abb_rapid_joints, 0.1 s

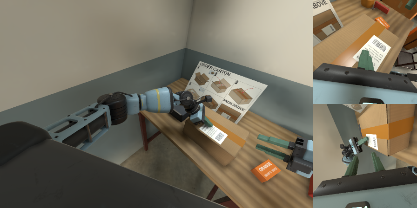R joints 9 62 -2 116 112 -47 -143, 427 -278 218, 45 81 -38, -19 -33 -92, 40. L joints 82 8 -86 62 -68 45 -55, 530 -125 130, -1 -77 -64, -100 1 -1, 0. Torso joints 502. Base. Camera 112 27 611, 68 23 -69, 32 -95 0
T_ROB_R: MoveAbsJ [9.5,62.2,-2.1,115.9,112.0,-47.3,-143.3], vmax, fine, tool0;
T_ROB_R: g_MoveTo 39.6;
T_ROB_L: MoveAbsJ [81.9,7.5,-85.9,61.7,-68.4,45.2,-55.3], vmax, fine, tool0;
T_ROB_L: g_MoveTo 0.0;
Set_torso [501.6];
Set_base [0.0,0.0,0.0];

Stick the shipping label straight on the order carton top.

T_ROB_R: MoveAbsJ [9.6,62.2,-2.1,115.8,112.0,-47.4,-143.3], vmax, fine, tool0;
T_ROB_L: MoveAbsJ [81.8,11.8,-87.1,68.0,-69.8,44.1,-52.8], vmax, fine, tool0;
T_ROB_L: g_MoveTo 0.1;
Set_base [0.0,0.2,0.0];
